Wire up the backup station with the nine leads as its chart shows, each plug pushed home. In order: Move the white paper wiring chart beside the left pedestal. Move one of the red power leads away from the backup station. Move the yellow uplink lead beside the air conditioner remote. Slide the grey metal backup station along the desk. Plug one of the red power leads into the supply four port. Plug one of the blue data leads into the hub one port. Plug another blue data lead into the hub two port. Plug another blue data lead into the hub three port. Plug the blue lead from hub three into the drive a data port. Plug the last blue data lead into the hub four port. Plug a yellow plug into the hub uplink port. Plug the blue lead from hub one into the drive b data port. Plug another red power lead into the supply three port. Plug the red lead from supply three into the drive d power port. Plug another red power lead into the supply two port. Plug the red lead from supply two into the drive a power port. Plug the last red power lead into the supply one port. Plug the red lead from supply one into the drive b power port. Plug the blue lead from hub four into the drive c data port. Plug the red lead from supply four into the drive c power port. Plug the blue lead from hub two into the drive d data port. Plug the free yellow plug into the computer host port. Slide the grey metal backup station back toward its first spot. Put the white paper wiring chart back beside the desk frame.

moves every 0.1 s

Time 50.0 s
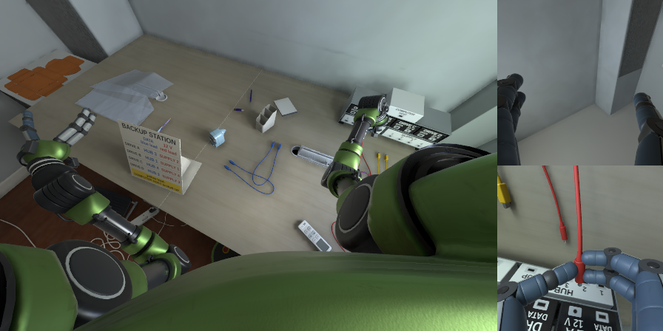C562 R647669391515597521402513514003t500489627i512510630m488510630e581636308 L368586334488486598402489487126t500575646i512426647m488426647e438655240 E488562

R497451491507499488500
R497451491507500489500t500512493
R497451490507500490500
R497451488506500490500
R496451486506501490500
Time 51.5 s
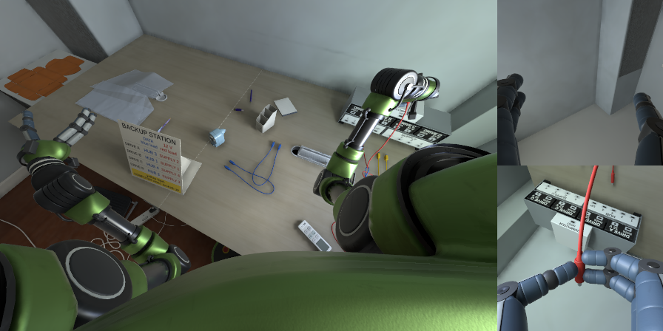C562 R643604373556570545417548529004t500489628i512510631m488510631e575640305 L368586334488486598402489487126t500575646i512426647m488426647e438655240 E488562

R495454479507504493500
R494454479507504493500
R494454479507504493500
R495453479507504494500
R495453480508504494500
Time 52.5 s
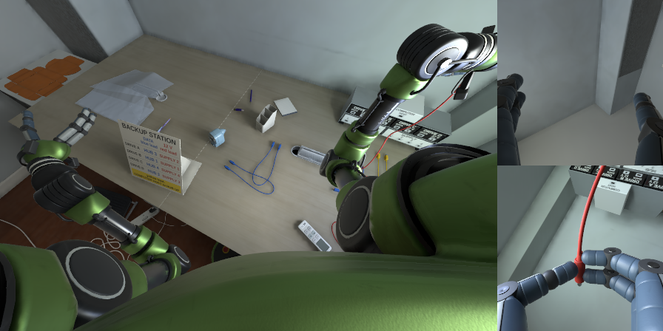C562 R640561355573547550432552551004t500489628i512510631m488510631e579628319 L368586334488486598402489487126t500575646i512426647m488426647e438655240 E488562

R496454482508504496500
R496457483508504496500
R496462484507504497500
R496468485506504498500
R496474486505503498500
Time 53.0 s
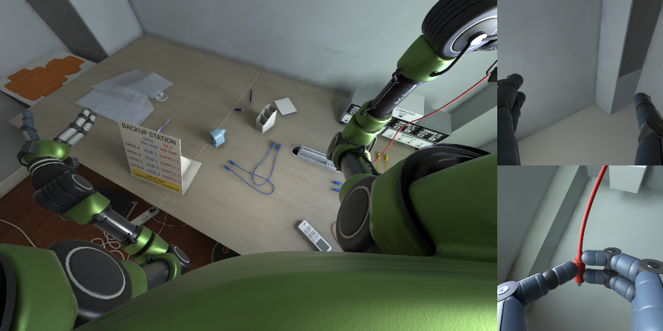C562 R638543348578537550438549561004t500489628i512510631m488510631e583616328 L368586334488486598402489487126t500575646i512426647m488426647e438655240 E488562

R497484488504502498500
R498492490503501498500
R498498491502501499500
R498500492502500499500
R498500492502500499500
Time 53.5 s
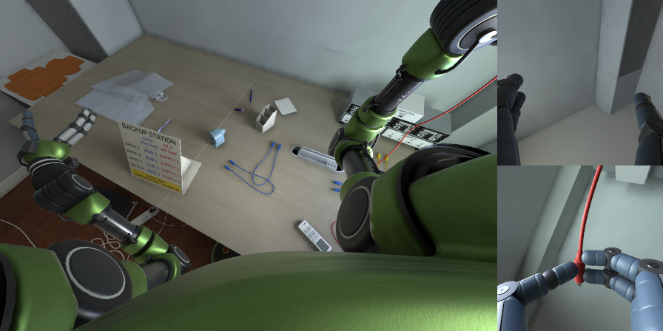C562 R637539345580533550440548564004t500489628i512510631m488510631e583614330 L368586334488487598402489487126t500575646i512426647m488426647e438655240 E488562

R499499493
R499499495
hold
hold
hold
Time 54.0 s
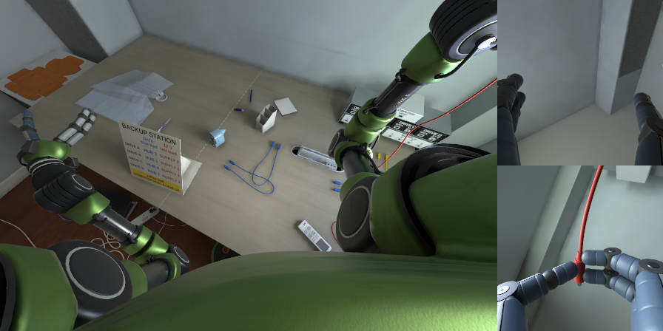C562 R637539343580532550440547565004t500489628i512510631m488510631e583615329 L368586334488487598402489487126t500575646i512426647m488426647e438655240 E488562

hold
hold
hold
hold
hold
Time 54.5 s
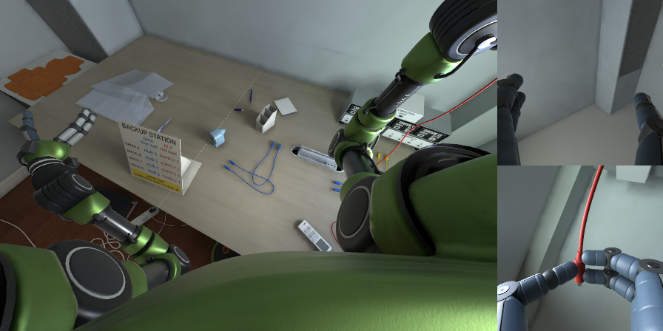C562 R637539343580532550440547565004t500489628i512510631m488510631e583615329 L368586334488487598402489487126t500575646i512426647m488426647e438655240 E488562

hold
hold
hold
hold
hold
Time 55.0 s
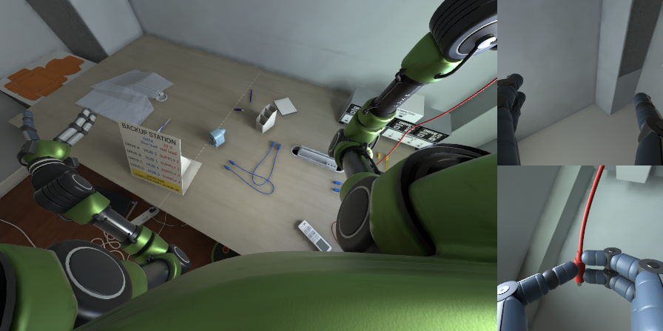C562 R637539343580532550440547565004t500489628i512510631m488510631e583615329 L368586334488487598402489487126t500575646i512426647m488426647e438655240 E488562

hold
hold
R499499499
R498499501 B499500498
R497499504 B499501496
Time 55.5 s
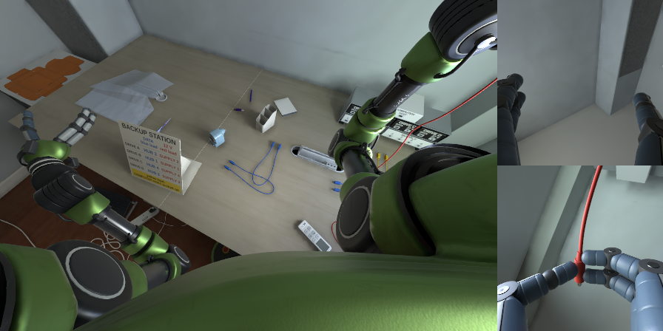C562 R637539343580532550440547565004t500489628i512510631m488510631e583615329 L368586334488487598402489487126t500575646i512426647m488426647e438655239 E488562

R496499506501499500500 B499501494
R494499508501498500500 B498501493
R493499510500498500500 B497502492
R492499512500497500500 B497502490
R490499514500497500500 B497502489
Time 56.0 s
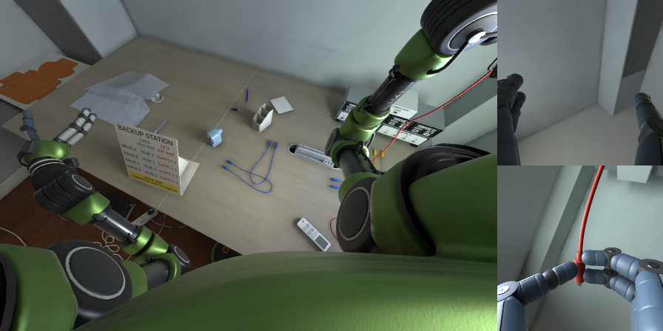C562 R634539348579532553439547564004t500489628i512510631m488510631e580615330 L368586334488486598402489487126t500575646i512426647m488426647e438655240 E488562

R489500516500497500500 B497502488
R488500518500497500500 B497503486
R486499520500496500500 B496503484
R484499522500496500500 B495503484
R483498522500496500500 B495503483
